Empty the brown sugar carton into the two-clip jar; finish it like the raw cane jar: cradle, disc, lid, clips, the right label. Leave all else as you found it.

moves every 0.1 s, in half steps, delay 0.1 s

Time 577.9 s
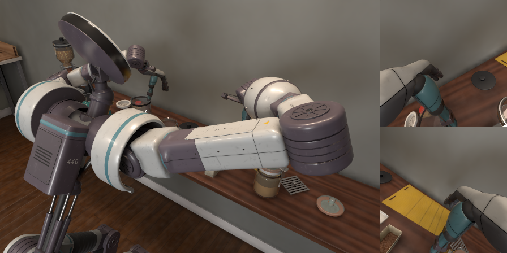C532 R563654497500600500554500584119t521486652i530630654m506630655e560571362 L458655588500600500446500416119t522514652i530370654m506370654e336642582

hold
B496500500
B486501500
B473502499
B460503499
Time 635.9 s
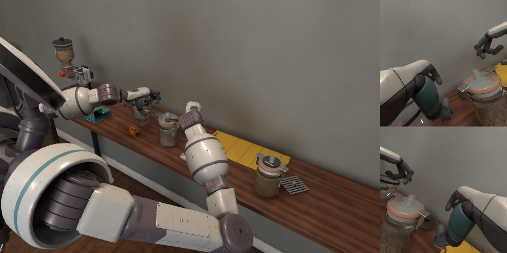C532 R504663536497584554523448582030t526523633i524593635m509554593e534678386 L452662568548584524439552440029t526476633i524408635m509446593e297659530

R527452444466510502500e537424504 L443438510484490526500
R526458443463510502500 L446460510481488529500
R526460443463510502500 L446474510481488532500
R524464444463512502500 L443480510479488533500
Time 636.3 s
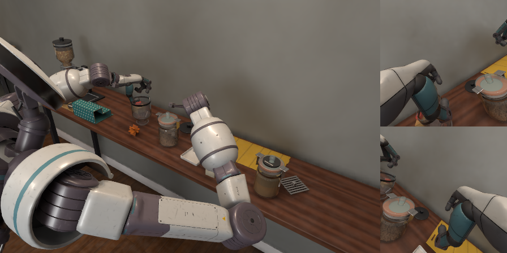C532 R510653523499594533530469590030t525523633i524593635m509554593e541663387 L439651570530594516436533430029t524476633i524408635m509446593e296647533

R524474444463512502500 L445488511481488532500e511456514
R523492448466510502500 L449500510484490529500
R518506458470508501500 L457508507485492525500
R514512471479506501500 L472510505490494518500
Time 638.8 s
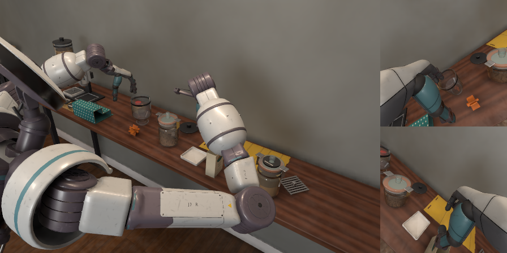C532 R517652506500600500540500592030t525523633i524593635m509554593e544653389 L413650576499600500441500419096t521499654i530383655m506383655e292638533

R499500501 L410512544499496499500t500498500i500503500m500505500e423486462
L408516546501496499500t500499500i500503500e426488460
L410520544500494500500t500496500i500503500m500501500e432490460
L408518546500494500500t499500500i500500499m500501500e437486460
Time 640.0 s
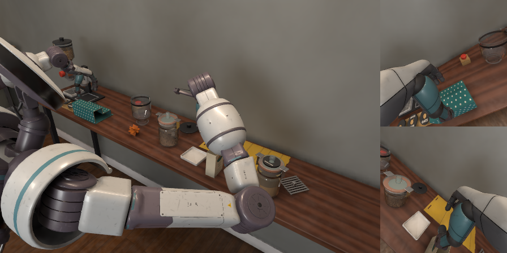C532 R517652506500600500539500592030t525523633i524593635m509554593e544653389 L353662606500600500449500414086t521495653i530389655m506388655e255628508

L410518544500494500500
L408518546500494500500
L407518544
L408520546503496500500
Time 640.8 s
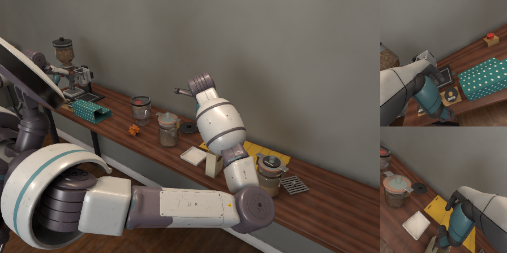C532 R517651506500600500540500592030t525523633i524593635m509554593e544653389 L313670626501600500455500411086t521495653i530389655m506388655e249624502

L442546561501496501500
L459560564501496501500e530526532
L470566559501496501500
L477556549
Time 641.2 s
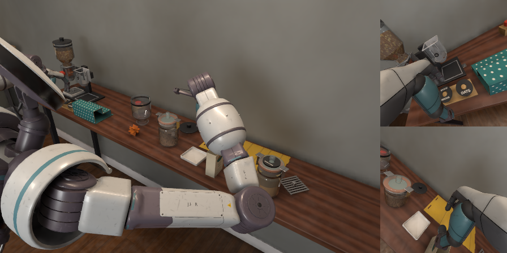C532 R517652506500600500540500592030t525523633i524593635m509554593e544653389 L303682639501600500458500409086t521495653i530389655m506388655e256630508

L484542532
L491526520501498501500
L495512510
L500506506
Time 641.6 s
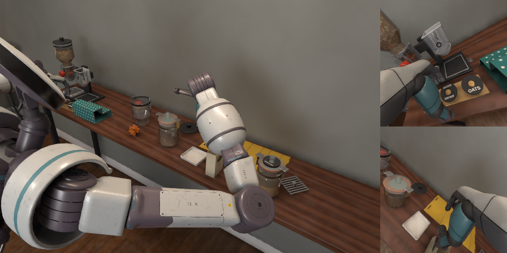C532 R517651506500600500540500592030t525523633i524593635m509554593e544653389 L300689644501600500459500409086t521495653i530389655m506388655e259634512

hold
L500500500
hold
hold
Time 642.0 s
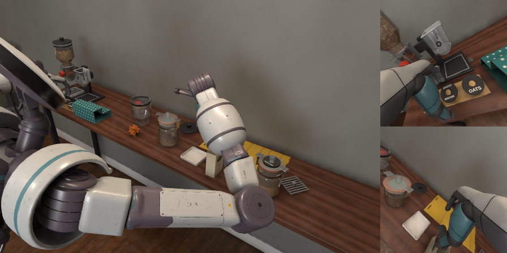C532 R517652506500600500540500592030t525523633i524593635m509554593e544653389 L300689645500600500459500409086t521495653i530389655m506388655e260634512

L508508509t500498500i500503500m500503500
L515520516i500502500m500501500
L515530516t501490500i500506500m500503500
L511534512t500498500i500501500
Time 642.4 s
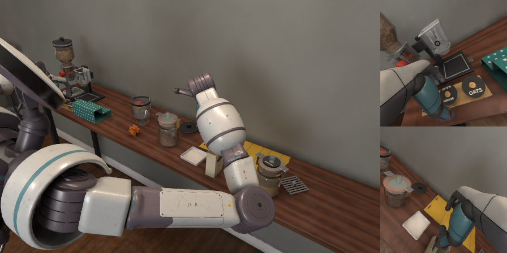C532 R517652506500600500540500592030t525523633i524593635m509554593e544653389 L302693647501600500459500409080t521492653i530392655m506390655e263636514

L503528506t500495500i500504500m500503500
L501520501t500503500i500499500m500501500
L500512500t500502500
Li500498500
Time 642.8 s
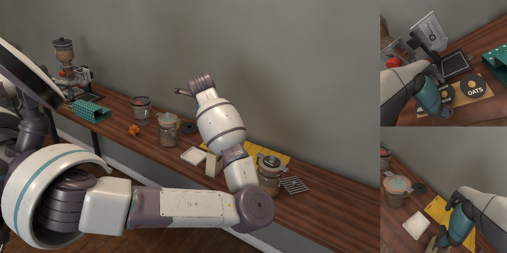C532 R517651506500600500539500592030t525523633i524593635m509554593e544653389 L303698648500600500459500409077t522491653i530394655m506392655e264638515

L500502500
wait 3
Lt500497500i500504500m500504500
Lt500495500i500505500m500505500
Li500505500m500505500
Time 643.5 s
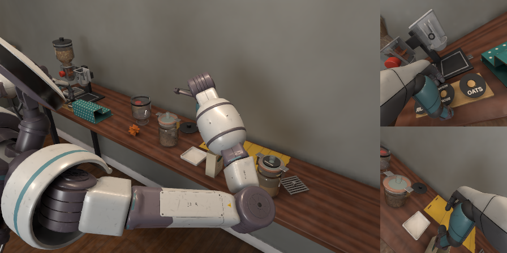C532 R517652506500600500540500592030t525523633i524593635m509554593e544653389 L303698648500600500459500409077t521491653i530394655m506393655e264638515

Lt500496500i500505500m500505500
Lt500496500i500505500m500505500
Lt500496500i500505500m500505500
Lt500496500i500505500m500505500
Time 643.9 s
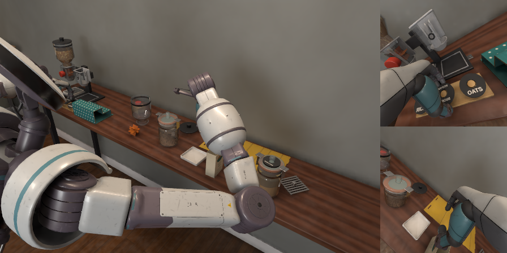C532 R517652506500600500540500592030t525523633i524593635m509554593e544653389 L303698648500600500459500409063t522485653i530401655m506401655e264638515

Lt500501500i501500500m500505500
Li500499500m500501500
Lt500496500i500502500
Lt500491499i500505499m500501499
Lt500489499i500507499m500503499
hold
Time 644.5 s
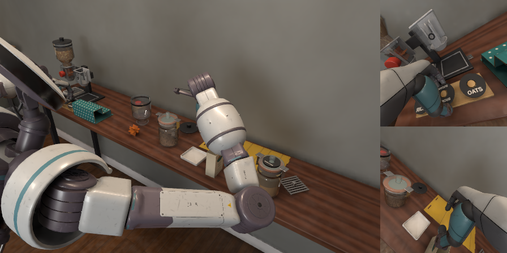C532 R517652506500600500540500592030t525523633i524593635m509554593e544653389 L303698648500600500459500409059t521483653i530403654m506404654e264638515

Lt500490499i500507499m500504499
hold
Lt501490499
hold
L500494500
L500482500
L495464491
L488448478
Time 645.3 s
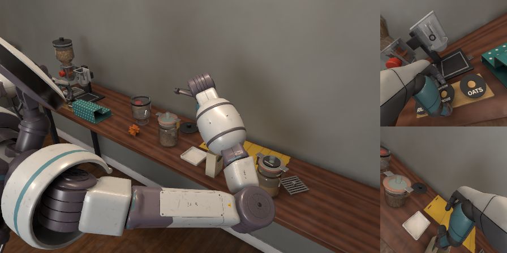C532 R517652506500600500540500592030t525523633i524593635m509554593e544653389 L303695648500600500459500409059t521483653i530403654m506404654e263637514

L493434460
L509428445500502500500
L527426436500504500500
L541430433497506500500
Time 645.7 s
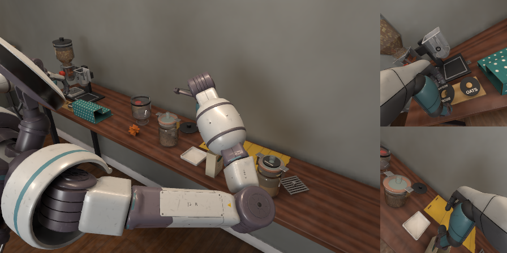C532 R516651506500600500539500592030t525523633i524593635m509554593e544653389 L303681638500600501458501409059t521483653i530403654m506404654e253629506

L556444436497506500500
L572462440499506499500
L584476443499506499500
L592480449499506499500
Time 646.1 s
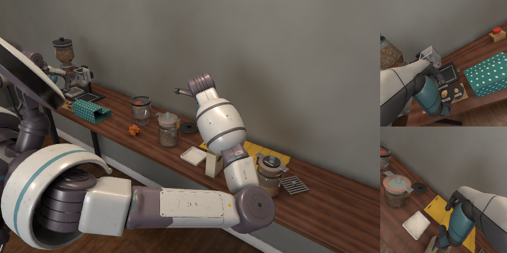C532 R517652506500600500540500592030t525523633i524593635m509554593e544653389 L316670624499600501454501411059t521483653i530403654m506404654e249624501

L593482453499506499500
L595482455499508499500
L595480455499508499500e515506519
L595480455499506499500
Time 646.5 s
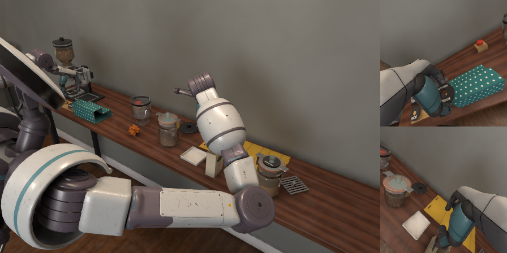C532 R517652506500600500540500592030t525523633i524593635m509554593e544653389 L337666614500600501450501413059t521483653i530403654m506404654e251625504

L593478453499506499500
L595482452497506500500
L593482453499506501500
L595480455500508500500
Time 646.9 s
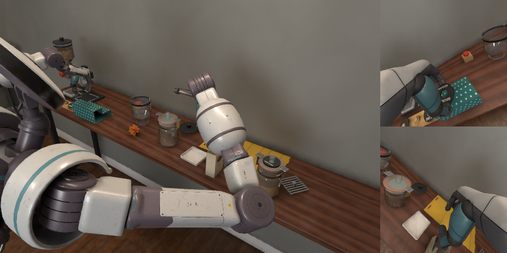C532 R517651506500600500540500592030t525523633i524593635m509554593e544653389 L357661603500600500446500416059t522483653i530403654m506404654e257629510

L595480455e539514535
L593480453499506499500
L593480453499508499500
L595482455500508500500
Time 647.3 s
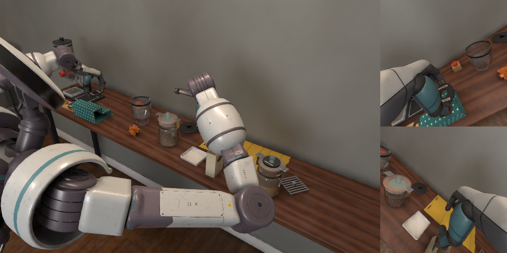C532 R517651506500600500540500592030t525523633i524593635m509554593e544653389 L377657593500600500442500418059t522483653i530403654m506404654e266633518

L595484455500506500500
L593486453499506499500e560512540
L593488453499506499500e565510540
L593490453500506500500e571512540
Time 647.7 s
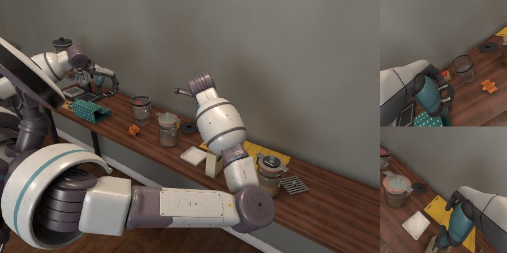C532 R517652506500600500540500592030t525523633i524593635m509554593e544653389 L398654583500600500438500421059t521483653i530403654m506404654e280636527

L596494453500506500500e575514539
L596494453500508500500e578514536
L596496453500508500500e578512533
L593496453500506500500e585506532
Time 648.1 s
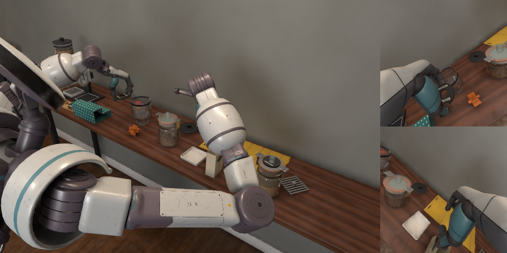C532 R517651506500600500540500592030t525523633i524593635m509554593e544653389 L419652573500600500434500424059t521483653i530403654m506404654e297639535

L593494453500506500500
L596494453500506500500
L596494453500506500500
L595496452500506500500e589500518
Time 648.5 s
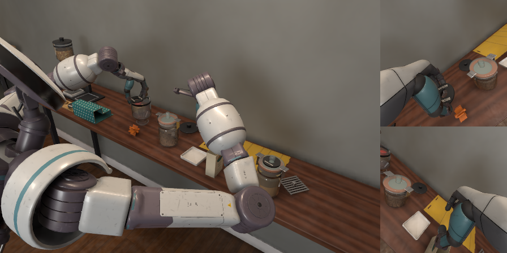C532 R517651506500600500540500592030t525523633i524593635m509554593e544653389 L440651562500600500431500427059t522483653i530403654m506404654e317641541

L595496452501506499500e590498514
L593494453501506499500e590498511
L589502454500506500500e589500507
L583508460499506499500e579502502
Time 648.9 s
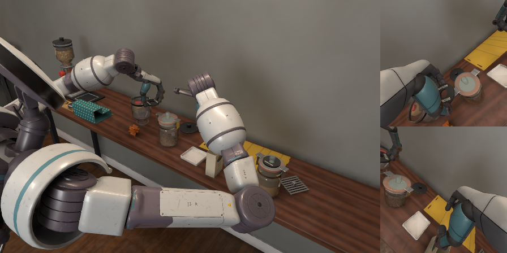C532 R517652506500600500540500592030t525523633i524593635m509554593e544653389 L460650552500600501428500431059t522483653i530403654m506404654e337640543

L566512468
L543516479501504499500
L522514488
L510508493
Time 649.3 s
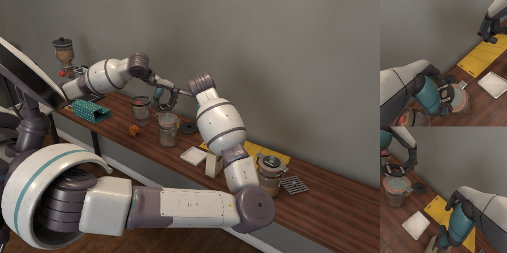C532 R517652506500600500540500592030t525523633i524593635m509554593e544653389 L473653546500600500426500433059t522483653i530403654m506404654e347642543

L506504497
hold
L500500500
hold
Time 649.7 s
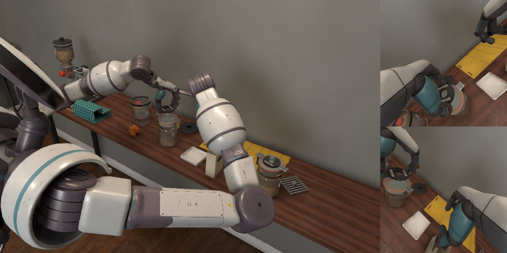C532 R517652506500600500540500592030t525523633i524593635m509554593e544653389 L474654545500600501426500433059t522483653i530403654m506404654e347642543

hold
hold
L500514506
L503526511
L503530509
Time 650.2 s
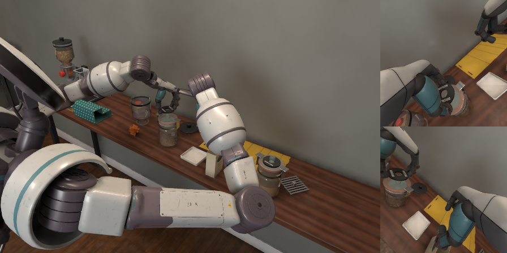C532 R517651506500600500540500592030t525523633i524593635m509554593e544653389 L474656546500600501426501433059t522483653i530403654m506404654e347643543

L500526503
L500522500
L500518500
L500514500
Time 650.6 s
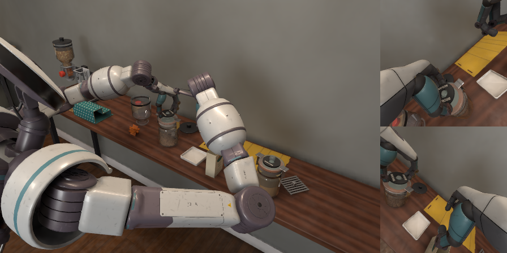C532 R517652506500600500540500592030t525523633i524593635m509554593e544653389 L474661547500600500426500433059t522483653i530403654m506404654e346646542

L500510500t502490500i499507500
L500506500
hold
hold
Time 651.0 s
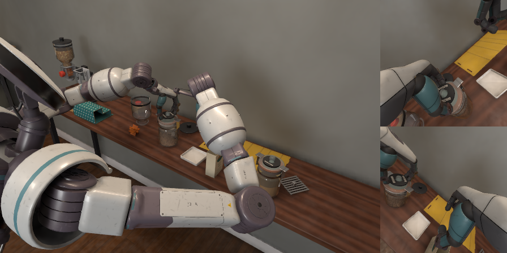C532 R517652506500600500540500592030t525523633i524593635m509554593e544653389 L474663547500600501426501433059t523483654i530403655m506405654e346647542

hold
Lt500495500i500504500m500502500
L500502500t499500500i500501500m500501500
Lt500501500i500499500m500499500
L500504500
Lt501500500i500499500m500498500
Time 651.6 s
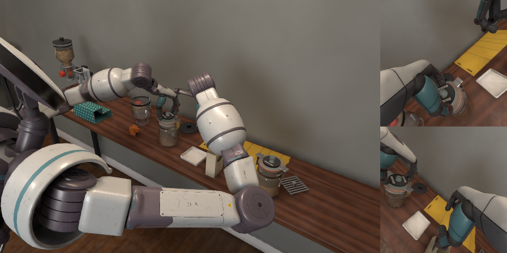C532 R517652506500600500540500592030t525523633i524593635m509554593e544653389 L474663547500600501426501433062t522485654i530402655m506404654e346647542

L500502500t500501500i500498500m500498500
Lt500505500i500494500m500495500
L500496500t499507500i500490500m500491500
L500482500t499509499i500487499m500489500e503484503
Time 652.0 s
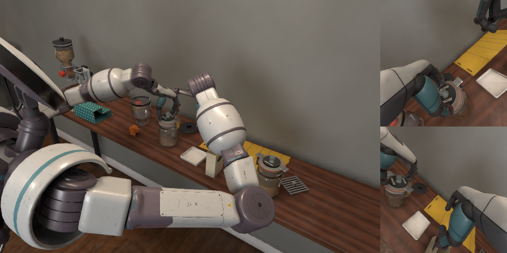C532 R517652506500600500540500592030t525523633i524593635m509554593e544653389 L474663547500600501426501433072t522489654i530396655m506398654e346647542

L500464500t499506499i500493499m500491500e505474506
L500448500t499503500i500498500
L494440503
L464444515500496500500
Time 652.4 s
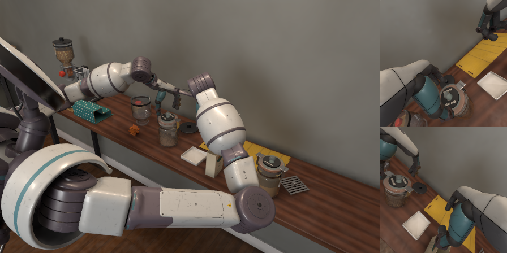C532 R517652506500600500540500592030t525523633i524593635m509554593e544654389 L474655547500600501426501433086t521495653i530389654m506389654e347643543

R500500500 L430458528499494501500
L409476534499492501500e421490501
L404494538500492500500e411494496
L413508533500494500500e413500492
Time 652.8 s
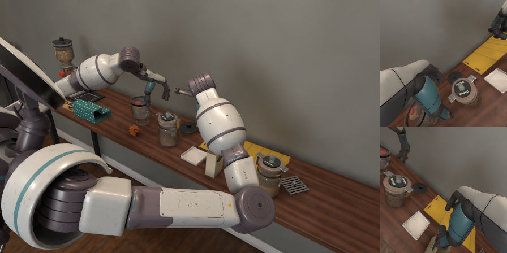C532 R516651506500600500539500592030t525523633i524593635m509554593e544653389 L456647554500600501430501429085t521495654i530389655m506389654e331639543

L426518529499494501500e424506489
L448518521
L469516513500496500500
L484510507
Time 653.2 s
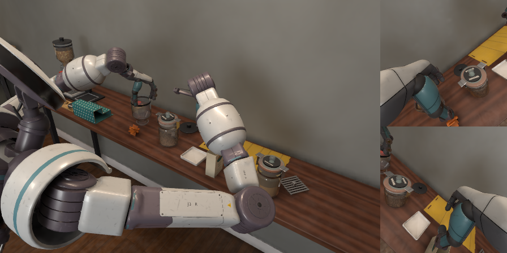C532 R517651506500600500540500592030t525523633i524593635m509554593e544653389 L444651558500600500432501427085t521495654i530389655m506389654e318641541

L493506504
hold
hold
hold
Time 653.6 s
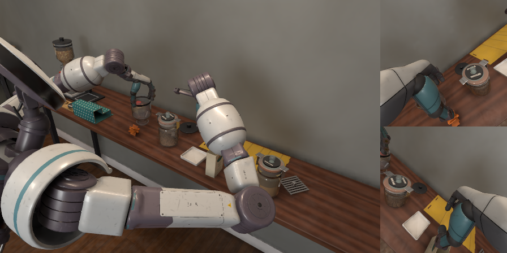C532 R517651506500600500540500592030t525523633i524593635m509554593e544653389 L443651559500600500432501426085t521495654i530389655m506389654e317641541

hold
hold
hold
hold
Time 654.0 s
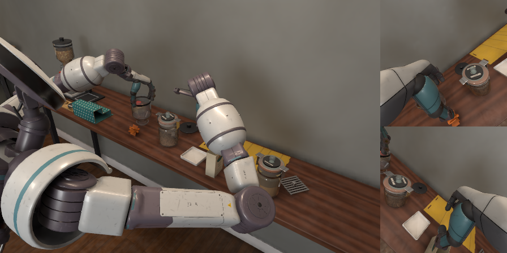C532 R517651506500600500540500592030t525523633i524593635m509554593e544653389 L443651559500600500432500426085t521495654i530389655m506389654e317641541

hold
hold
hold
hold
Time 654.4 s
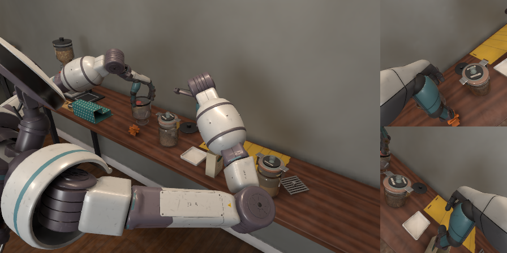C532 R517651506500600500540500592030t525523633i524593635m509554593e544653389 L443651559500600500432500426085t521495654i530389655m506389654e317641541

done
